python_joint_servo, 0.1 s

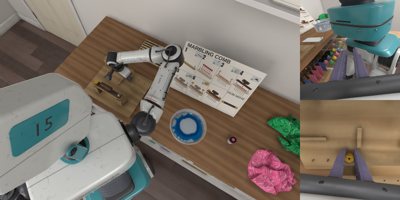R joints 109 57 -122 112 -97 78 -54, 435 -333 23, 7 -20 -98, 95 32 0, 23. L joints 78 57 -106 105 -25 79 69, 234 114 94, -70 -67 -25, -69 72 1, 17. Torso joints 298. Base. Camera -125 -171 993, 34 -20 -92, -51 -86 0
right.servo_j([1.897, 0.998, -2.130, 1.963, -1.697, 1.369, -0.947])
right.gripper.move(0.023)
left.servo_j([1.368, 0.997, -1.847, 1.837, -0.440, 1.387, 1.211])
left.gripper.move(0.017)
torso.move(0.298)
base.move(0.000, 0.000, 0.000)

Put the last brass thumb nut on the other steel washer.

right.servo_j([1.908, 1.000, -2.124, 1.981, -1.690, 1.383, -0.935])
right.gripper.move(0.017)
